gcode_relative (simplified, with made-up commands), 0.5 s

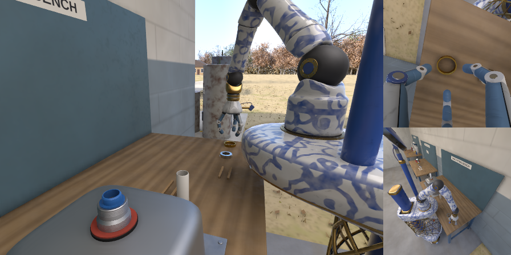R 438 -165 75, 1 1 -100, -28 96 1, 69, tips 0 -43 147, 37 22 147, -37 21 147. Base. Camera -91 616 349, 69 -67 -27, -70 -72 0

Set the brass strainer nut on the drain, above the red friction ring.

G91 G1 X0.3 Y-0.2 Z-12.2 A0.0 B0.0 C0.0 S69.7
